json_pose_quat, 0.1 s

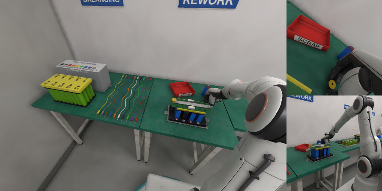R 672 -157 22, 0 0 -100, 100 -1 0, 25, tips 20 43 177, 34 89 178, 8 89 178, -14 59 80, -31 59 73. Base. Camera 23 174 626, 72 16 -67, 22 -98 0
{"arm": {"position": [0.672, -0.157, 0.022], "rotation": [0.000, 0.711, 0.703, -0.002], "gripper": 0.025, "thumb": [0.020, 0.043, 0.177], "index": [0.034, 0.089, 0.178], "middle": [0.008, 0.089, 0.178], "ring": [-0.014, 0.059, 0.080], "little": [-0.031, 0.059, 0.073]}, "base": [0.000, 0.000, 0.000]}

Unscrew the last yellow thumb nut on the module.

{"arm": {"gripper": 0.039, "thumb": [0.021, 0.035, 0.177], "index": [0.034, 0.096, 0.178], "middle": [0.008, 0.097, 0.178], "ring": [-0.014, 0.058, 0.086], "little": [-0.030, 0.056, 0.080]}}
